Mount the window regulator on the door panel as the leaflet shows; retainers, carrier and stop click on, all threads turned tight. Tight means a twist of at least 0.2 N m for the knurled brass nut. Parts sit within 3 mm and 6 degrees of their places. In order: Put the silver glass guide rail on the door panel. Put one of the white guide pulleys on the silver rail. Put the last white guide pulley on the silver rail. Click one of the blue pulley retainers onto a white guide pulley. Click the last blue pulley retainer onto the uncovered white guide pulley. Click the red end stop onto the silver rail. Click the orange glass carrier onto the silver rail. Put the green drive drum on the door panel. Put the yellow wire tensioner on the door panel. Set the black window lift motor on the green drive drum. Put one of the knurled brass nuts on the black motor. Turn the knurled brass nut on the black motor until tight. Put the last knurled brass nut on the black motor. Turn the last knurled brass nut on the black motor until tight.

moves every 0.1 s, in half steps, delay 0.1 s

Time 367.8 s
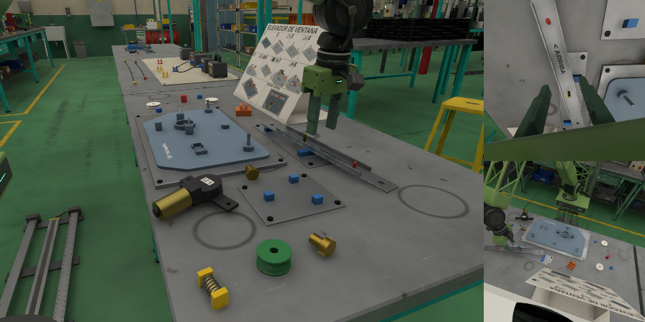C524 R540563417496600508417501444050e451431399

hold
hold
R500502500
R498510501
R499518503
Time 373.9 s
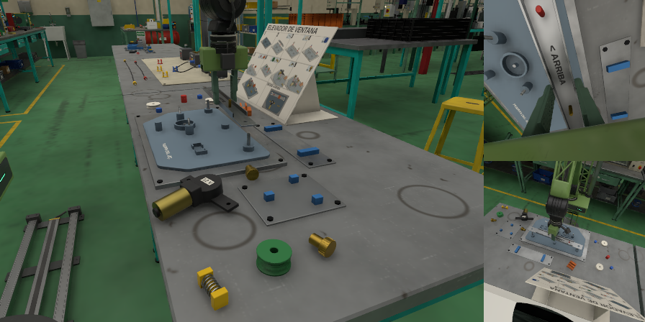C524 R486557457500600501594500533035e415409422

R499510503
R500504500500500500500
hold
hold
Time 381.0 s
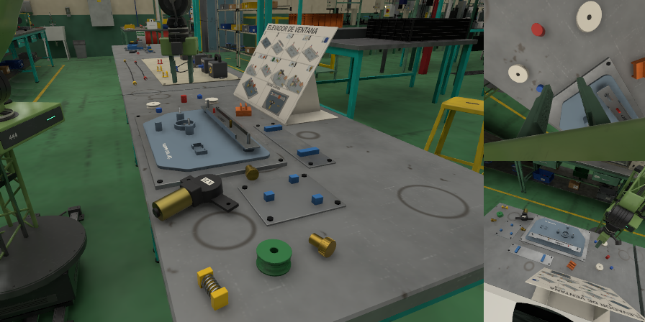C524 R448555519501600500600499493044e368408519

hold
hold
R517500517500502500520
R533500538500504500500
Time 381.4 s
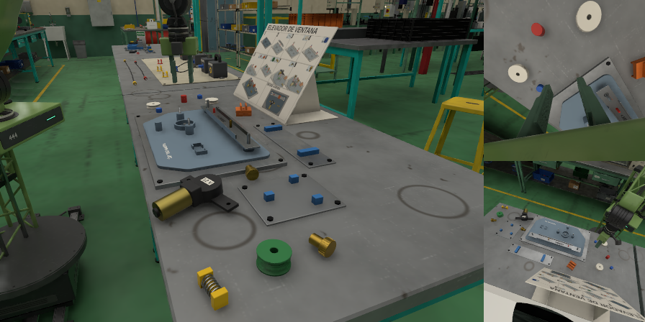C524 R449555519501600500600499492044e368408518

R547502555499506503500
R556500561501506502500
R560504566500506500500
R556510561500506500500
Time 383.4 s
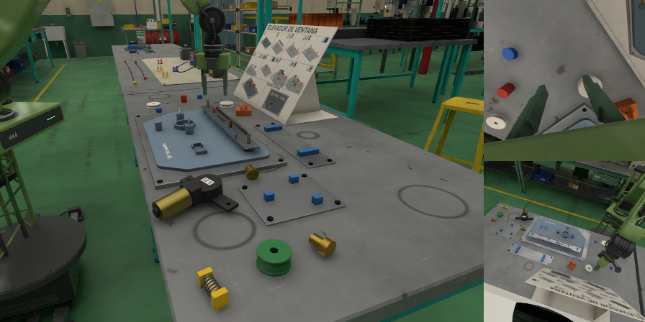C524 R474569537500600500599500485064e391425529

R526500477500500500500
R514500485
hold
hold
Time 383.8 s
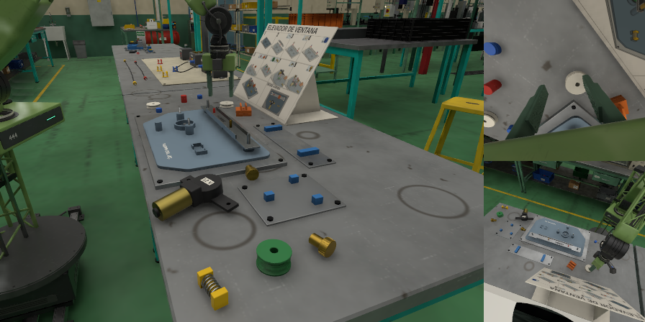C524 R479570533500600500599500484064e394428527

hold
R510500493
R520498484
R524500479
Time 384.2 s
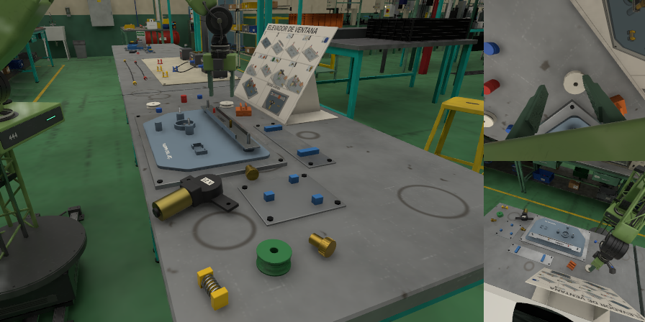C524 R480569532500600500599500484064e394428526

R522500480
R514500485
hold
hold
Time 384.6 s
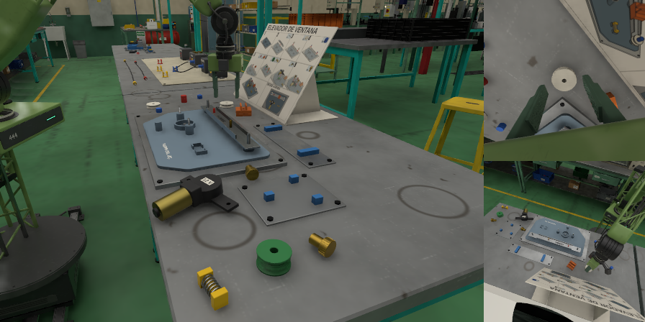C524 R484569528500600500599500484064e397430524

hold
R500510500
R500520500
R500528500
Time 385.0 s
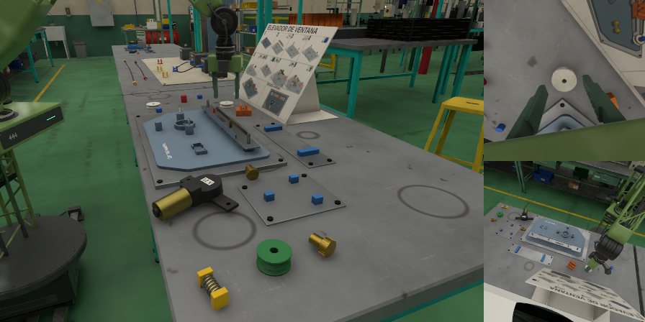C524 R484571529500600500599500484064e397430524

R498528501
R500526500
R500520500
R500510500
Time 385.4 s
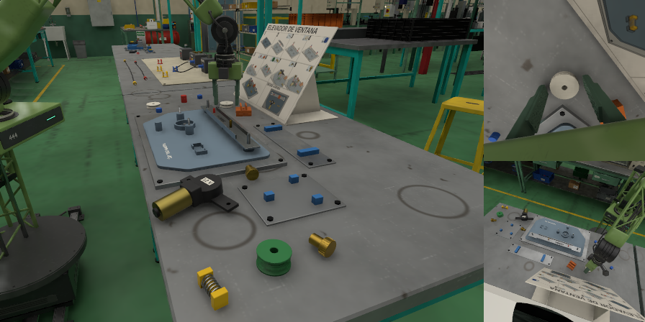C524 R484577529500600500599500484064e400433524

hold
hold
R500500500500500500460
R500500500500500500460
R500500500500500500460
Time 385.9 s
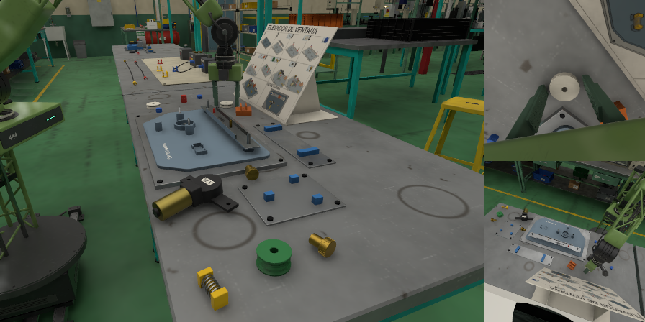C524 R484577529500600500599500484064e401434524

R500500500500500500460
R500500500500500500490
R500500500500500500490
R500500500500500500490
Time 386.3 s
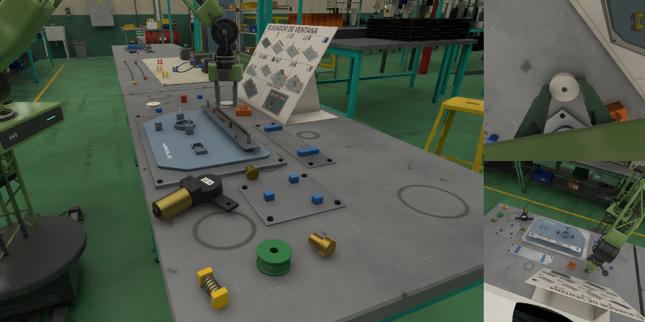C524 R484577529500600500599500484049e401434524

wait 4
R500482500
R500464500
R500448500
R500444500
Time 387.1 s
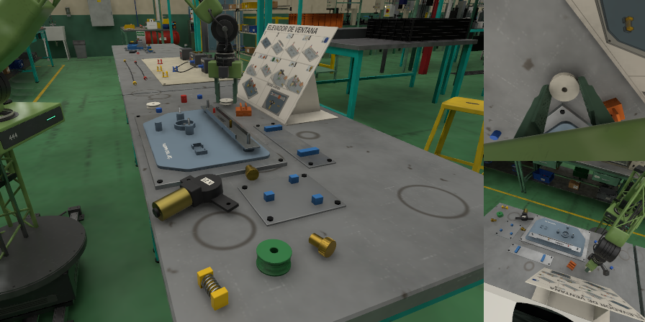C524 R484573529500600500599500484049e399432524

R498438497
R496438491500498500500
R492450474500496500500
R485462457500494500500
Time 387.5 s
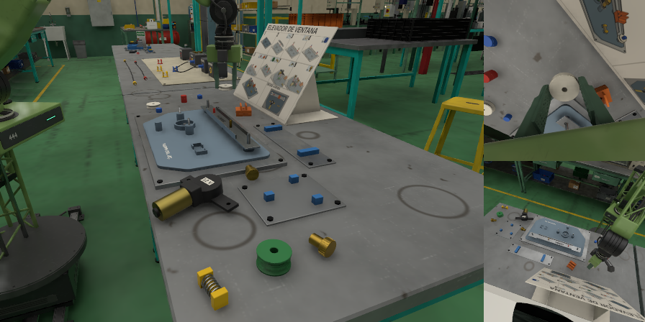C524 R483561528500600500599500485049e392426523

R476478437500490500500
R470490421500488500500
R466496412500488500500
R465502410498486501500
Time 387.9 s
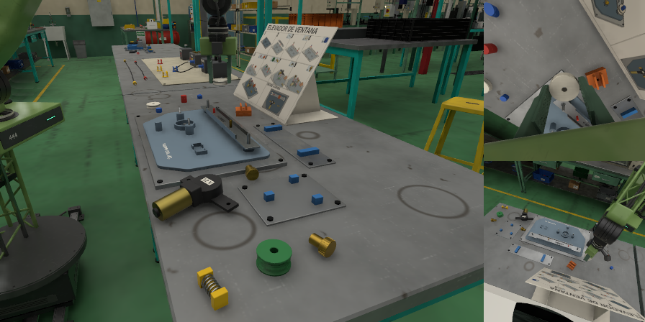C524 R480555517500600500600500491049e387421516

R469510424498488501500
R476514441500492500500
R484520460500494500500
R491522477
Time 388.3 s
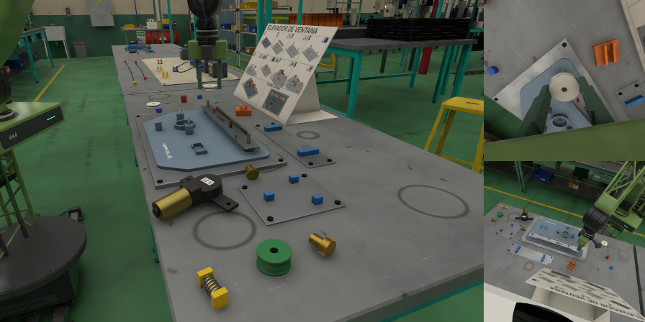C524 R472557498500600500600500500049e384419507

R497514492
R499504498
hold
hold
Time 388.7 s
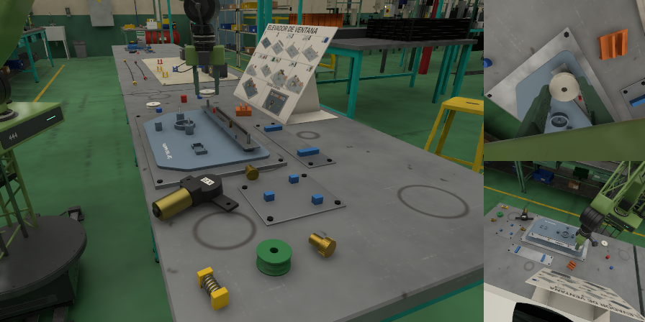C524 R471560495500600500600500502049e384420505

R500504500
R500508500
R500512500
R500512500
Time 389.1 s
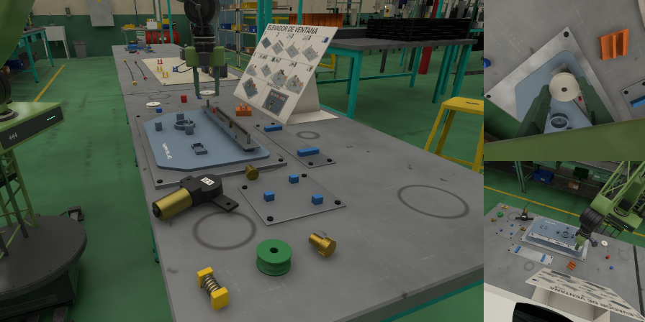C524 R471561495500600500600500502049e385420505

R501510502
R501508502
R500512500
R500518500
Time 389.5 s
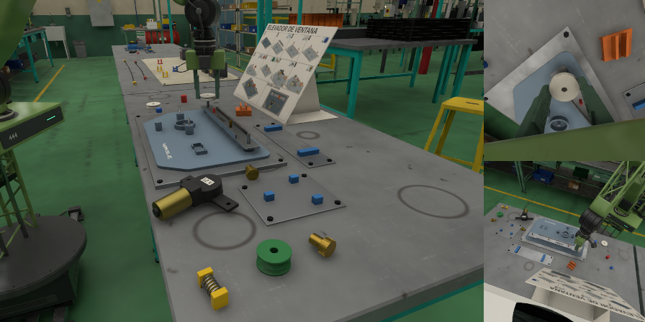C524 R471563495500600500600500502049e386421505

R500520500
R500520500
R500518500
R500514500
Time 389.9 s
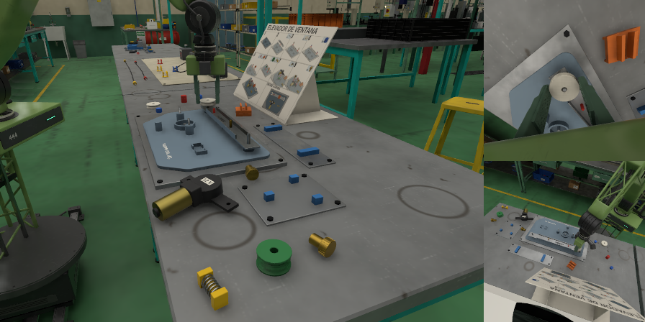C524 R471567495500600500600500502049e388423505

R500508500
hold
hold
R500502500500500500510
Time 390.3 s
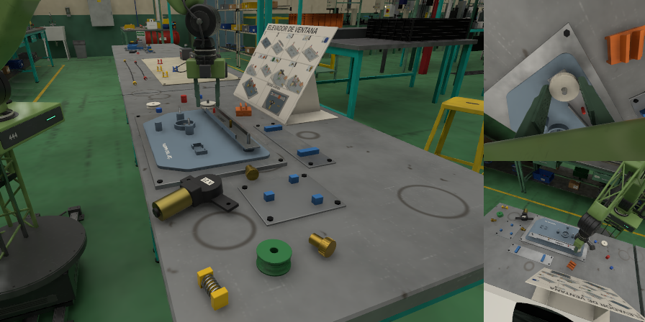C524 R471569495500600500600500502049e389424505

hold
hold
hold
hold
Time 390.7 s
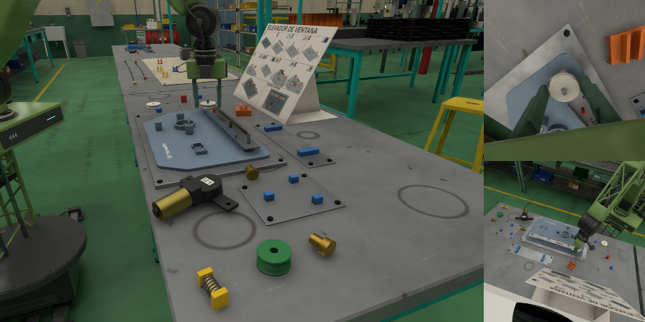C524 R471569495500600500600500502059e390424505

hold
R500482500
R500464500
R495450503
R487448509500500500505
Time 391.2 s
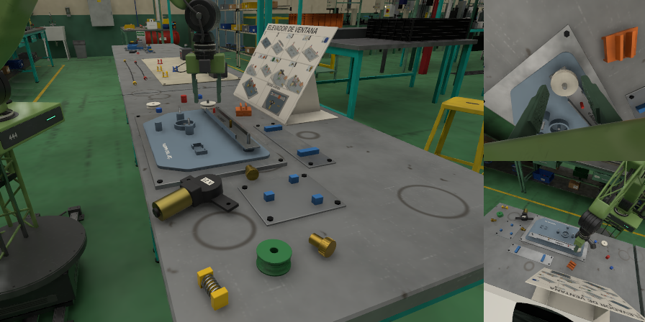C524 R471564495500600500600500502059e388422505

R468456520
R450468530
R431484540
R418494550
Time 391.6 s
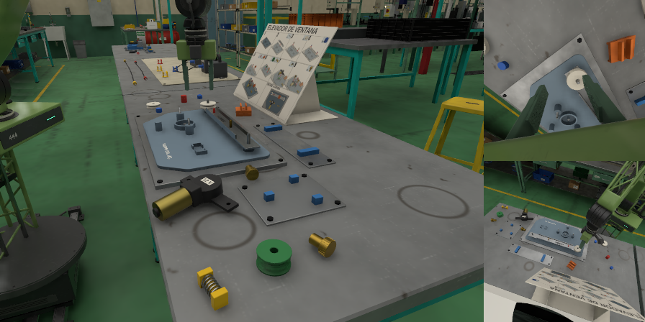C524 R464556499500600500600500502064e379415508

R411498554
R409500555
R408500554
R409500555501498502500
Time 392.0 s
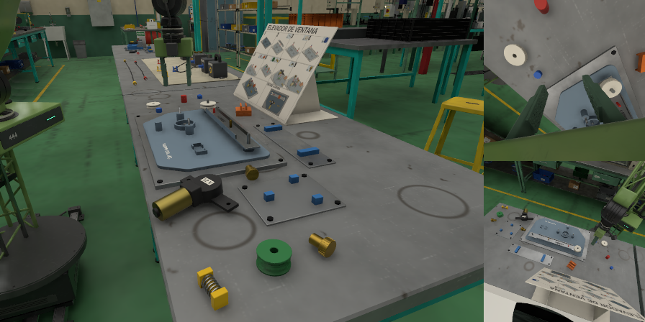C524 R443555512500600500600500502064e367407514

R413500553
R419506548
R432518539
R450528530
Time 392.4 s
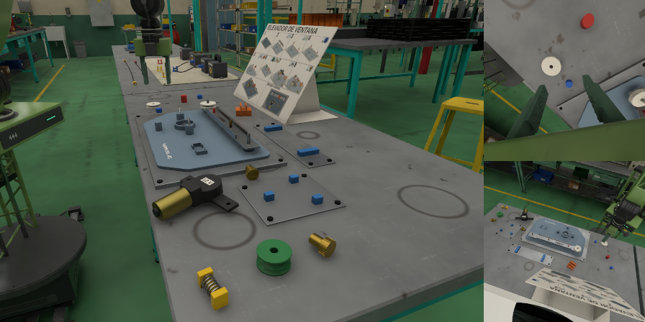C524 R425556523500600500600500502064e356401520

R474542518
R488550508
R497548502
R497536499
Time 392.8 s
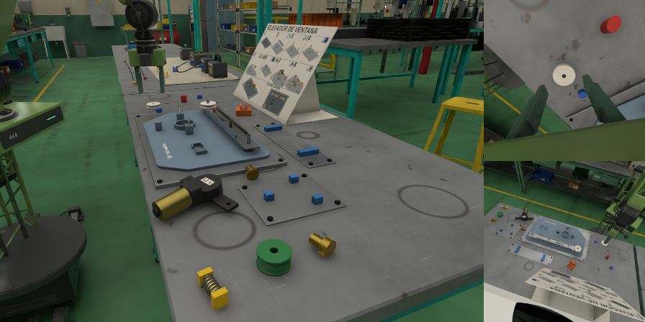C524 R419566527500600500600500502064e359403523

R500520500
hold
R500500500
hold
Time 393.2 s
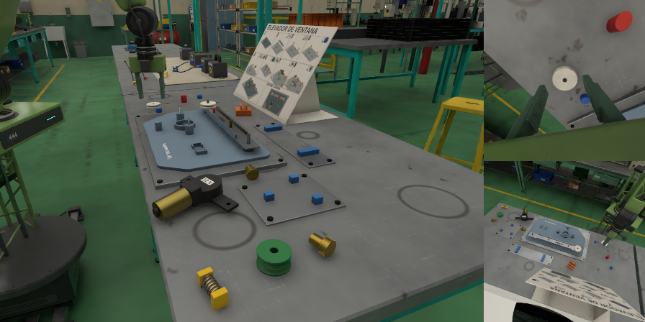C524 R419569527500600500600500502064e363405523

hold
hold
R500510500
R501520502
R503526501
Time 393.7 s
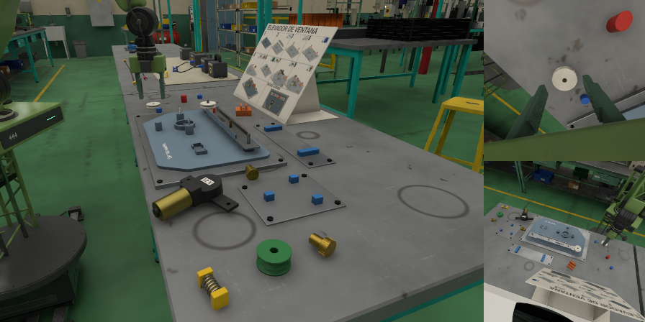C524 R419570527500600500600500502064e364406523

R502528499
R500526500
R500520500
R500510500
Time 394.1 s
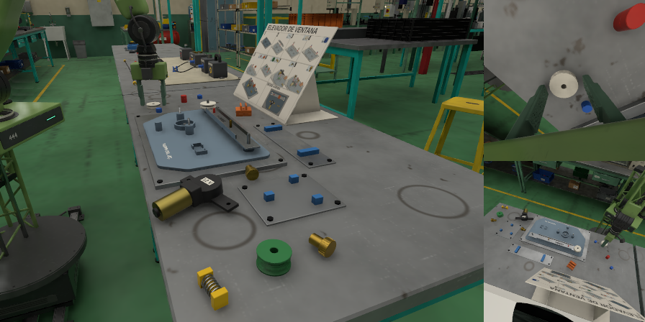C524 R420575527500600500600500502064e369409523

R500504500
hold
R500500500500500500460
R500500500500500500460
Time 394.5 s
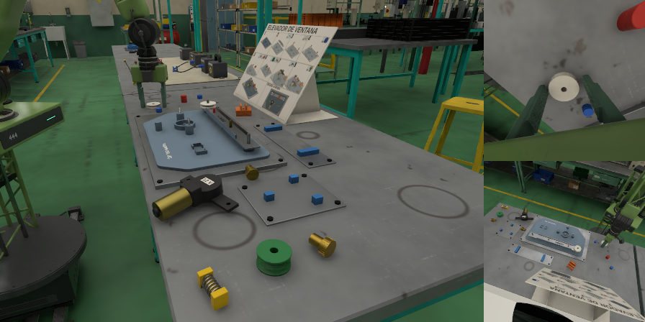C524 R420577527500600500600500502064e370410524

R500500500500500500460
R500500500500500500460
R500500500500500500490
R500500500500500500490
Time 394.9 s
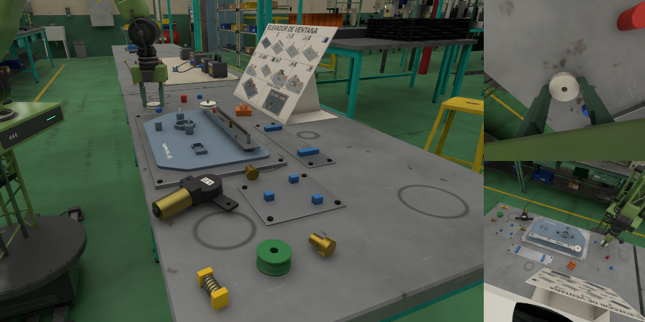C524 R420577527500600500600500502049e370410524

R500500500500500500490
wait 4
R500482500
R500462500
R498444501
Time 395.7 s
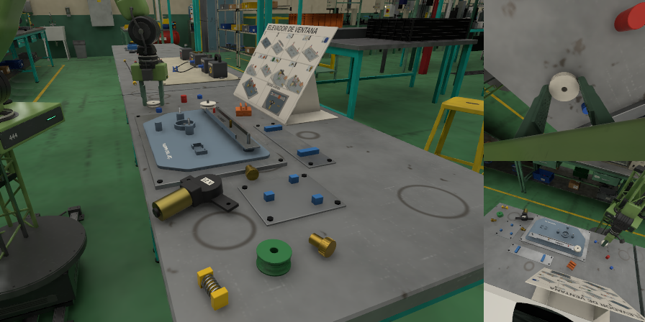C524 R420575527500600500600500502048e369409523

R500436500
R504432495
R510438486
R521454471
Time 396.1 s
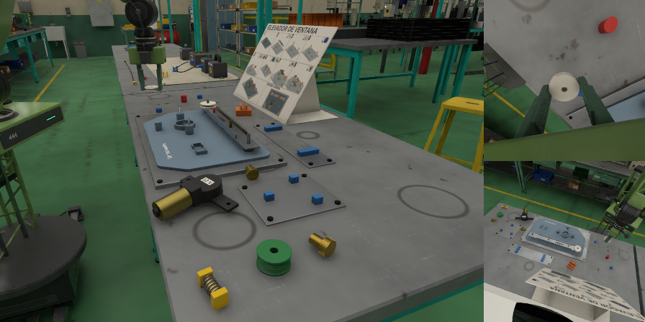C524 R420561526500600500600500502048e358402523

R534466455
R551482436
R560494422
R565500414
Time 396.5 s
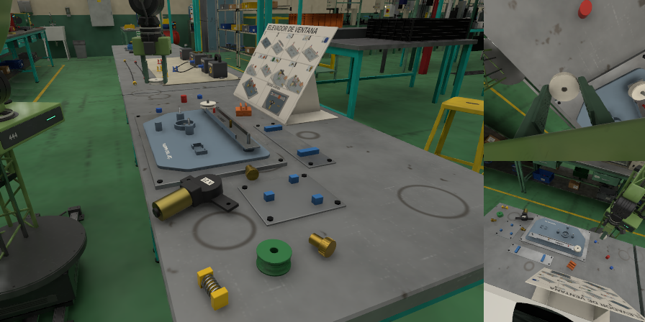C524 R429555515500600501600500502048e355401517

R565500414
R565500414
R565502414
R565500414
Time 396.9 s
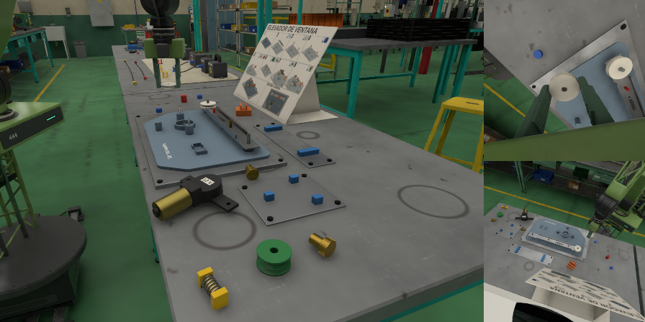C524 R443555496499600501600501502048e364406507

R565500414
R565500414
R565500414
R565500414
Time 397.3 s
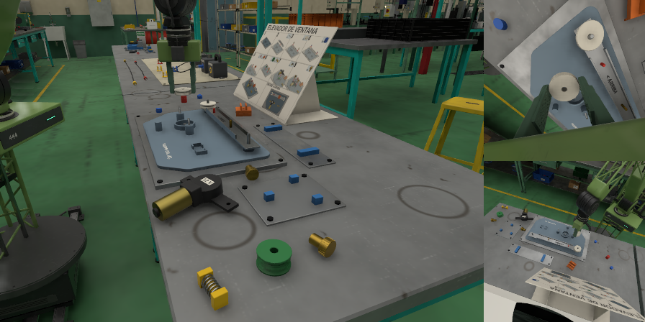C524 R457555477499600501600501502048e373412497

R565500414
R565500414
R566500416
R565500414
